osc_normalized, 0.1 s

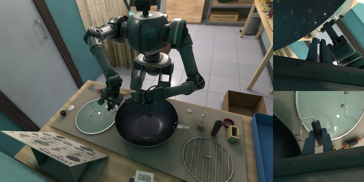R 530 -47 110, 0 -32 -95, 1 -95 32, 17. L 499 57 152, 0 -84 -54, 60 -43 68, 7. Base. Camera 951 367 748, -63 -35 -69, -39 91 -10

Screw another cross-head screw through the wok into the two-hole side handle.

[0.000, 0.000, 0.000, 0.000, 0.000, 0.000, 1.00, 0.077, -0.007, -0.051, -0.033, 0.060, 0.039, 0.90, 0.000, 0.000, 0.000]
